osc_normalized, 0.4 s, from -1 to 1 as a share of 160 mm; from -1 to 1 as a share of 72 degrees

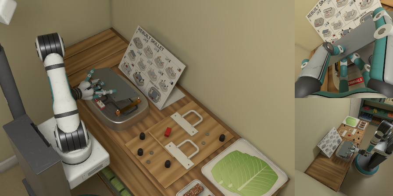R 420 315 175, 97 0 -25, -25 0 -97, 0, tips 0 -7 143, 89 -29 145, 5 6 143, -5 6 143, -99 -32 140. Base. Camera -269 -794 1556, 44 49 -75, 77 -64 4

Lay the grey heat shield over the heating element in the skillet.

[0.021, -0.122, -0.052, -0.001, -0.007, -0.003, 0.79, 0.000, -0.007, 0.007, 0.000, 0.000, 0.000, -0.006, -0.002, -0.006, 0.000, 0.000, 0.000, 0.000, 0.000, 0.000, 0.000, 0.000, 0.000]
